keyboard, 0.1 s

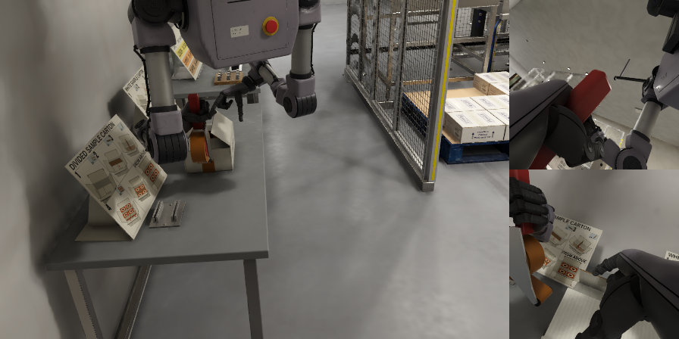R -154 605 1642, -28 88 -38, -95 -31 -1, 72, tips 15 -12 123, 26 105 124, 5 44 75, -11 40 66, -27 37 59. L -173 499 1430, 98 -12 -15, -4 62 -78, 0, tips 14 -33 121, 20 -31 78, 5 -34 77, -10 -27 74, -25 -29 70. Base. Camera 814, -3 46 89, 100 7 0

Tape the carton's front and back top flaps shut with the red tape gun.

R> a6 w9 l1 x1 L> f5 w5
